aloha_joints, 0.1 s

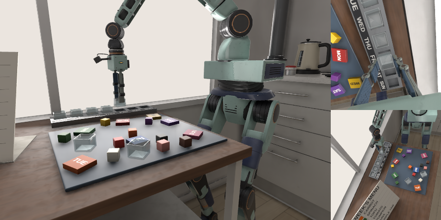R joints 38 44 -5 100 6 37 -35, 411 -334 82, 0 0 -100, -18 -98 0, 43. Torso joints 371. Base. Camera 868 475 235, -66 -72 -23, -74 68 0
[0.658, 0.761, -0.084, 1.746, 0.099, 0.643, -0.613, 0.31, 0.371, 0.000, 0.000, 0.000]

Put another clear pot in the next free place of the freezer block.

[0.658, 0.765, -0.083, 1.746, 0.100, 0.640, -0.613, 0.24, 0.371, 0.000, 0.000, 0.000]
